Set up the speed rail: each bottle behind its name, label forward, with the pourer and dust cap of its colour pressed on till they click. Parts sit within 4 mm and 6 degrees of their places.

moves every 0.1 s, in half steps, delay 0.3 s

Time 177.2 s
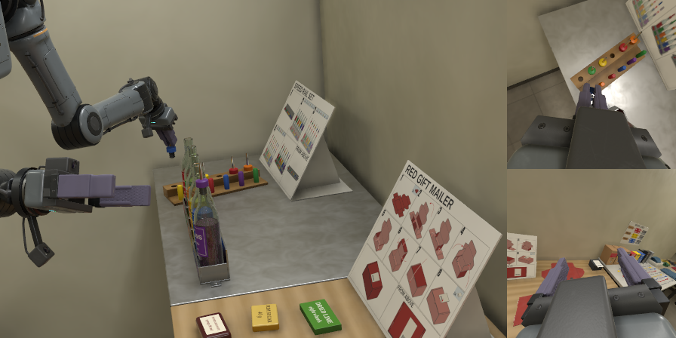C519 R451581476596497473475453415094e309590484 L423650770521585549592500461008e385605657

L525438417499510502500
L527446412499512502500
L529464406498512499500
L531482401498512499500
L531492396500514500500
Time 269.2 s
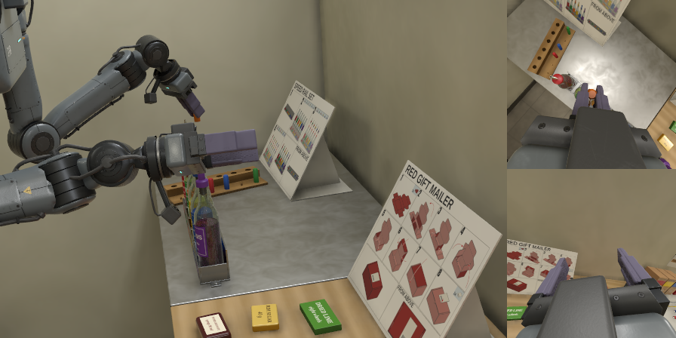C519 R492581516600497504502453412094e355590480 L450618716540585534565500424015e361608652

L496514471
L500510489
L501504498
hold
hold
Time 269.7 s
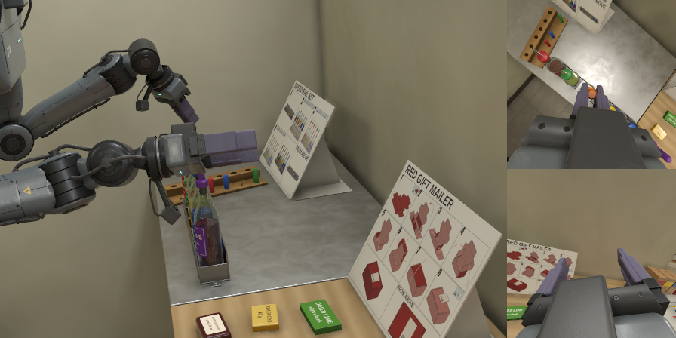C519 R492581516600497504502453412094e355590480 L447618701540585534564500423015e346607658

hold
L500504500
L501514498
L499526497
L498538499
L500546500
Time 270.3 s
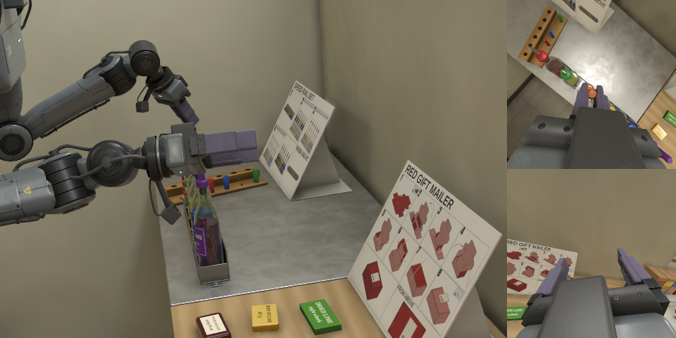C519 R492581516600497504502453412094e355590480 L448619701540585534564500423015e345607658

L500546500
L499536497
L498522499
L498516499
L498518499
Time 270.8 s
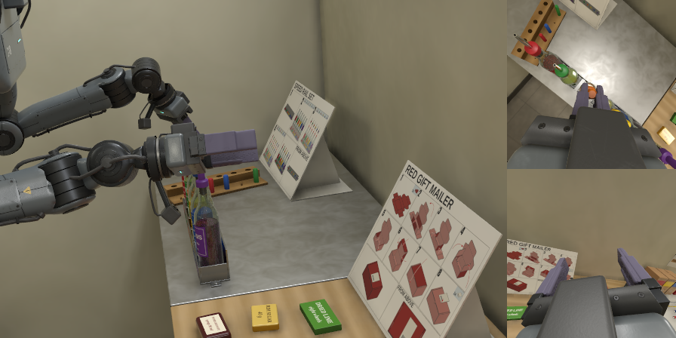C519 R492581516600497504502453412094e355590480 L447630701540585534564500423015e339604664

L497522497
L495526496
L496526499
L497528497
hold
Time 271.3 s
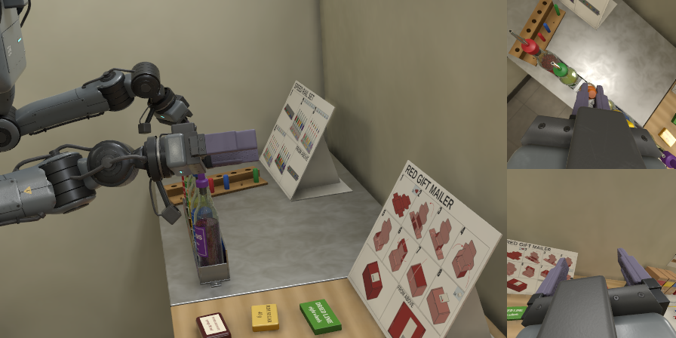C519 R492581516600497504502453412094e355589480 L447631700541584535564500423015e337603667

hold
hold
hold
L499504497499500502513
L500508500499500504517
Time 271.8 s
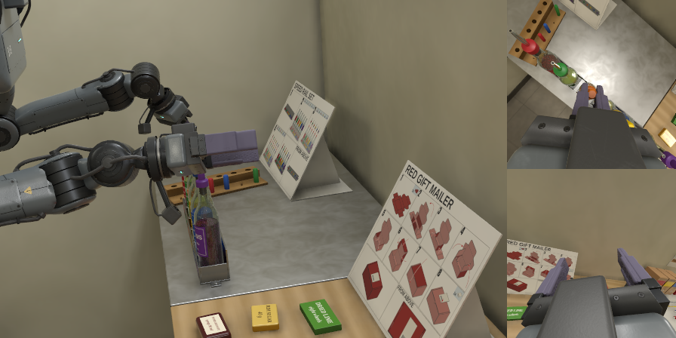C519 R492582516600497504502453412094e355590480 L447631700542584535564500424015e336603668

hold
hold
hold
L500494500
L500478500
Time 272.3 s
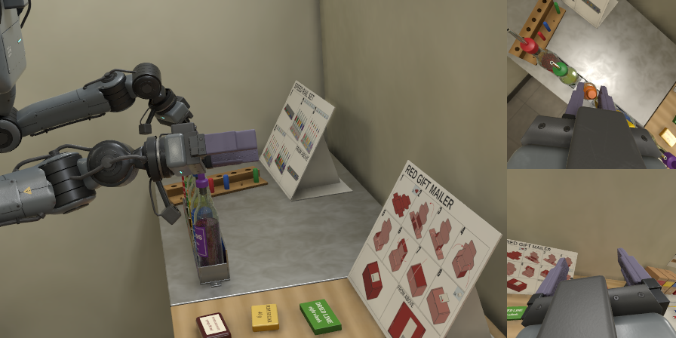C519 R492581516600497504502453412094e355590480 L447633700540585534564500424032e338603667

L499462502
L496454509500498500500
L493454519500492500500
L485468539500484500500
L476484564500478500500
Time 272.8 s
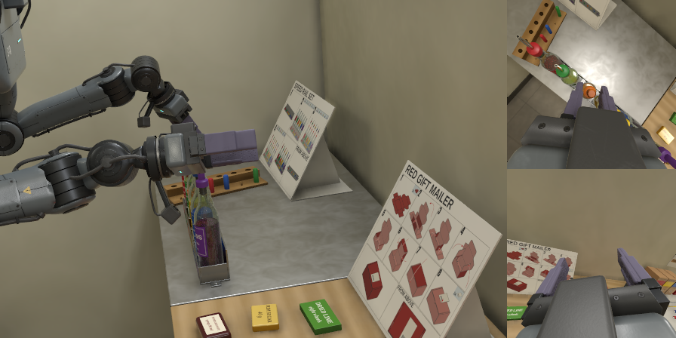C519 R492581516600497504502453412094e355590480 L447627701540585534565500424032e340604664

L469496582500472500500
L463502593499466502500
L461502598501464503500
L461502598502464501500
L461504597500466500500
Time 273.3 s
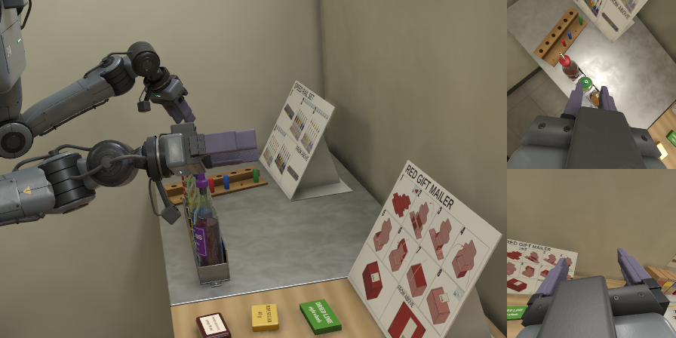C519 R492581515600497504502453412094e355590480 L441621717533585541578500438032e344606662

L461506597500466500500
L461506597500464500500
L459508596500464500500
L460514594500464500500
L460516594500466500500
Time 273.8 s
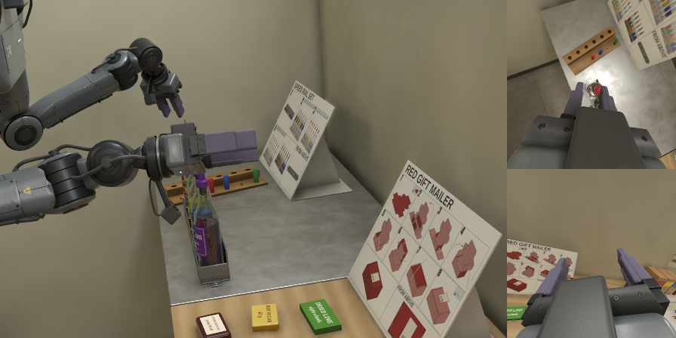C519 R492581515600497504502453412094e355590480 L430622744517585549595500468032e347604671

L459514596502466501500
L463514591502466501500
L468516580500470500500
L474520563500476500500
L481520540500484500500
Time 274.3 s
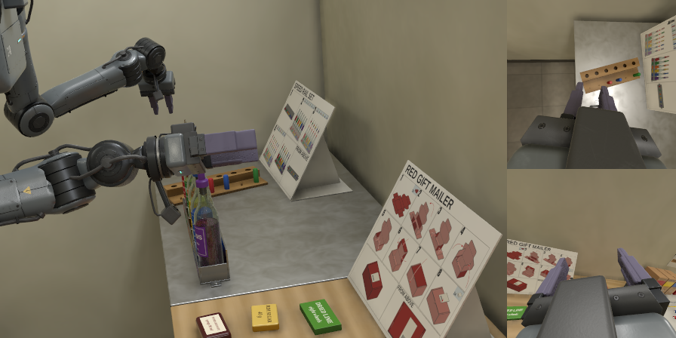C519 R492581516600497504502453412094e355590480 L419626770499585552600500501032e351600684

L490516520500492500500
L497510507
hold
hold
hold
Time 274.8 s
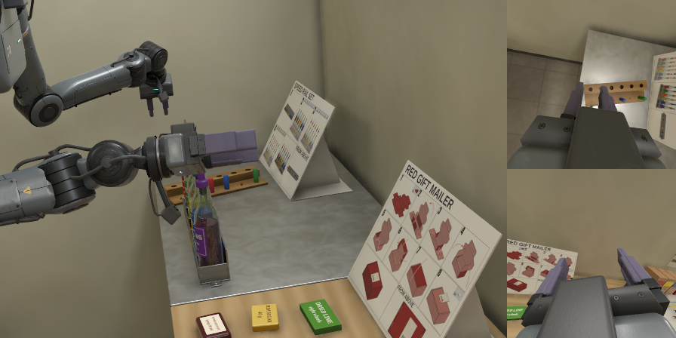C519 R492581516600497504502453412094e355590480 L414631783491586551598500518032e355596692

hold
L501502498
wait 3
B503500500
B511500500
B523500500
B536500500
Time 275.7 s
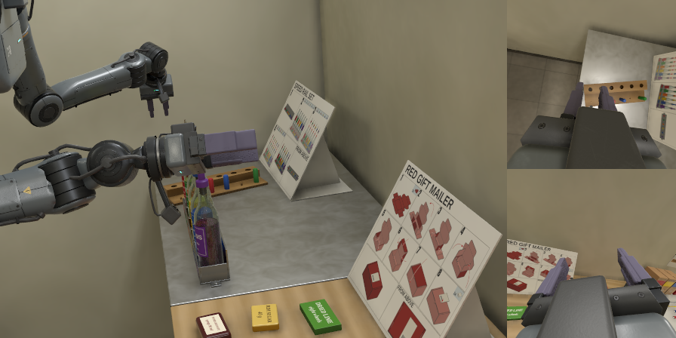C519 R492581516600497504502453412094e355590480 L414631783491586551598500517032e355596692

B546500501
B554500501
B560500500
B563500500
B563500501
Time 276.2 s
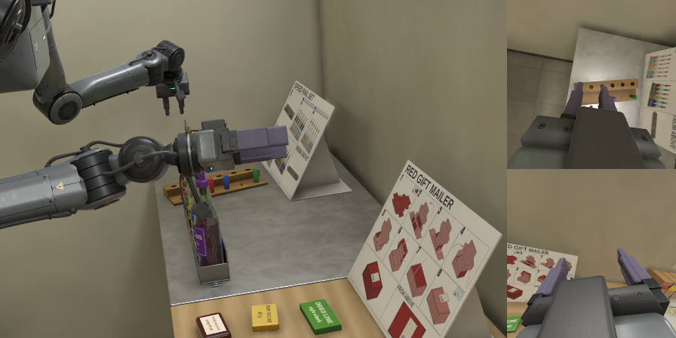C519 R507581518600497504502453412094e369590483 L428631785491586551598500517032e369596695

B560500501
B555500500
B549500500
B540500500
B529500500
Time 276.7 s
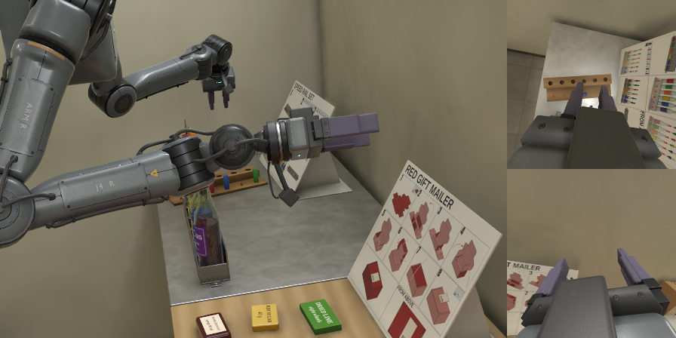C519 R541581525600496504502453412094e403590489 L462631791491586551598500518032e403596701

B517500500
hold
hold
L496522499 B500500500
L500544500
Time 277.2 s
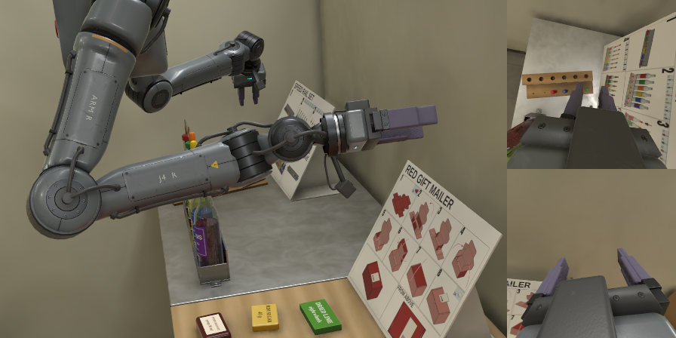C519 R561581528600496504502453412094e423590492 L481631795491586551598500518032e422596704

L503570499502500501500
L498590499
L496602499503500499500
L501602498
L501602498
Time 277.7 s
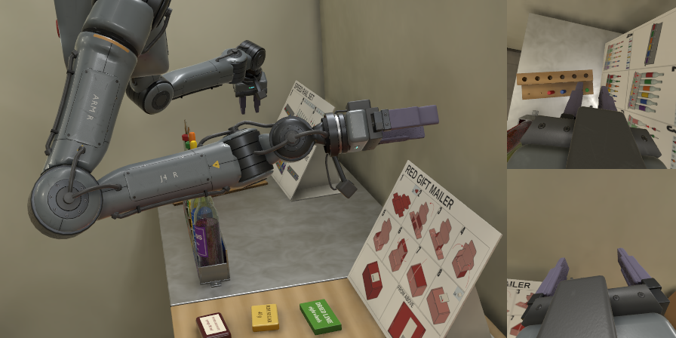C519 R560581528600497504502453412094e423590492 L481640795490585551598501518032e422596703

L500598500
L500586500
L501570498
L501548498
L500528500
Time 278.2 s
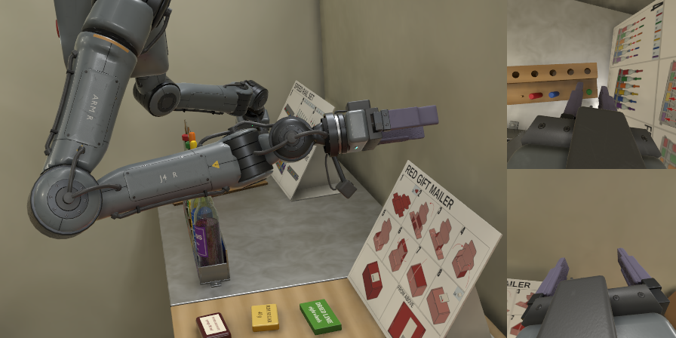C519 R560581528600497504502453412094e423590492 L481669795490585552598500518032e428598701

L499512502
L500504500
hold
hold
hold
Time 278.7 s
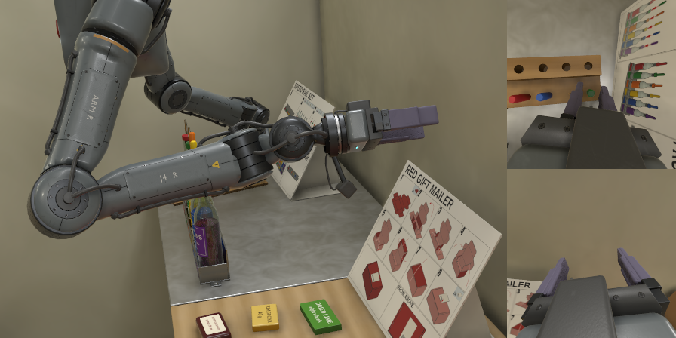C519 R560581528600497504502453412094e423590492 L481681795491585552598500518032e434597702

L500514500
L503532499
L504538500
L504536501
L500528500
L501518498
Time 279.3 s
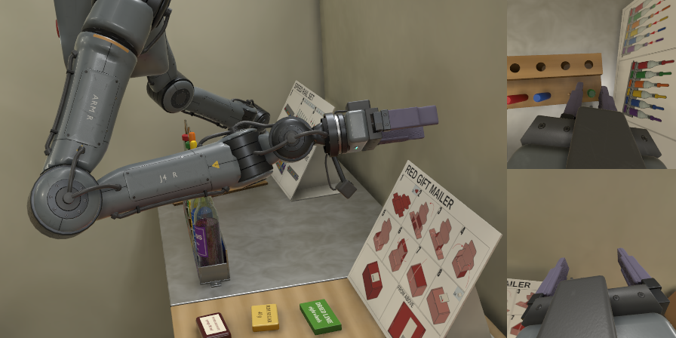C519 R560581528600497504502453412094e423590492 L481684795491585552598500518032e437596702

L499510497
L500502500
hold
L500500500499500502468
hold
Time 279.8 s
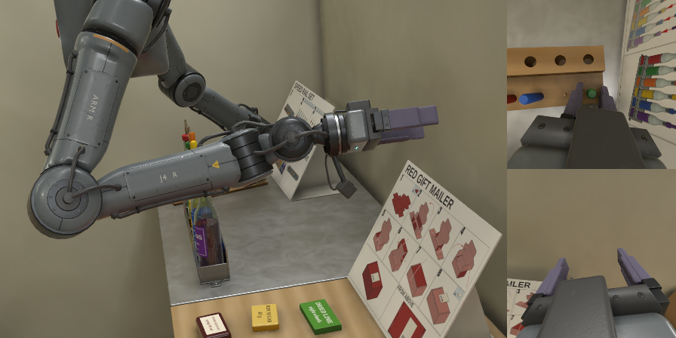C519 R560581528600497504502453412094e423590492 L481691795491585552598500518032e443594704

hold
hold
hold
hold
hold
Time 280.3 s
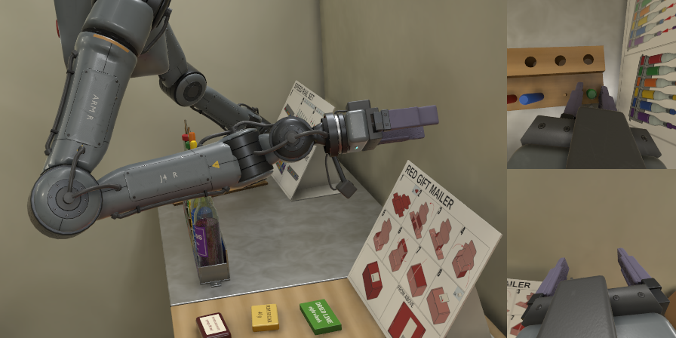C519 R560581528600497504502453412094e423590492 L481691795490585552598501518026e444594705

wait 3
L500484500501500498500
L500466500
L498454499e452514490
L499448502
L501458503
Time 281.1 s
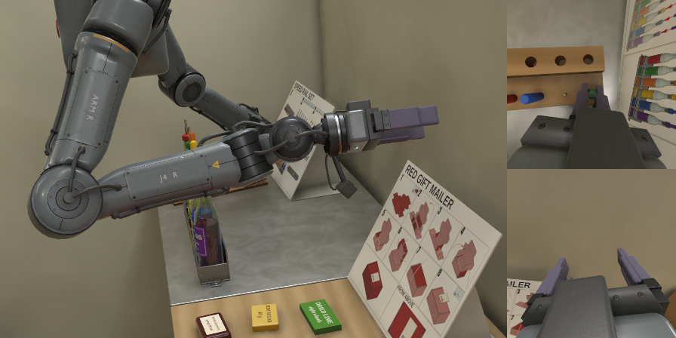C519 R561581528600497504502453412094e423590492 L482689795491585552598500518015e442595704

L500476500
L500490500
hold
hold
hold
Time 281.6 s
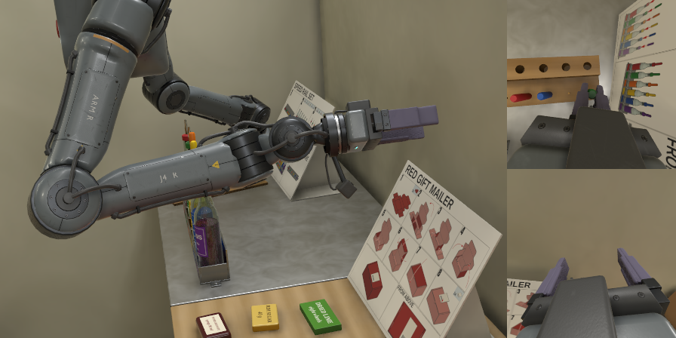C519 R560581528600497504502453412094e423590492 L481678795491585552598500518015e433597702

hold
R500492500e500492500 L500492500e498492499
R500478500e500478500 L500478500e498478499
R500464500e500464500 L500464500e498466499
R500454500e501460498 L500454500e496460499
R500452500e503458499 L500452500e494460498
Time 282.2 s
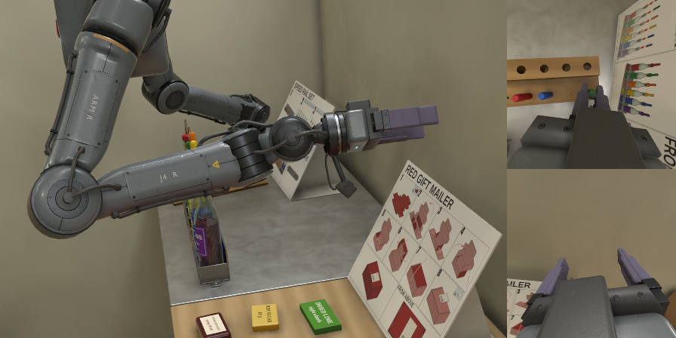C519 R560581528600497504502453412094e423589492 L481677795491585552598500518015e433597702

R500454500e503460499 L500454500e496460499
R500458500e500460500 L500458500e498460499
R500462500e500460500 L500462500e500460500
R501464498e500460500 L500464500e500460500
R500462500e500462500 L500462500e500462500
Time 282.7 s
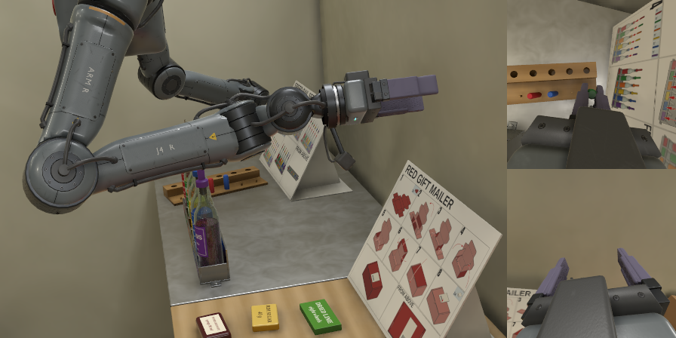C519 R560568528600497504502453412094e423578492 L481665795491585552598500518015e432586702

R500462500e500462500 L500462500e501462498
R500464500e499462502 L500462500e501462498
R500464500e499462502 L500464500e502460501
R500472500e499462504 L500472500e506458502
R500486500e499474504 L500486500e506472500
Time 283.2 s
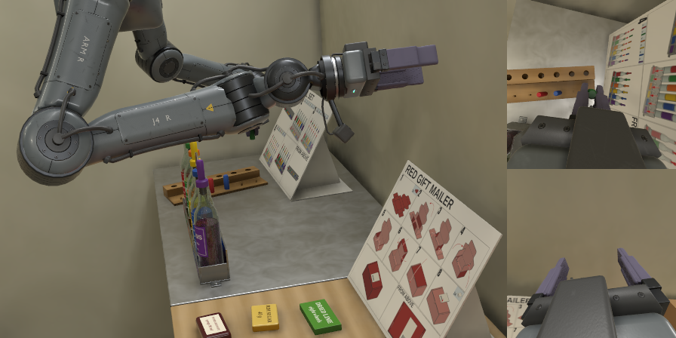C519 R560558528600497504502453412094e423568492 L481654795491585552598500518015e432575702

hold
hold
hold
hold
L492490482500508500500
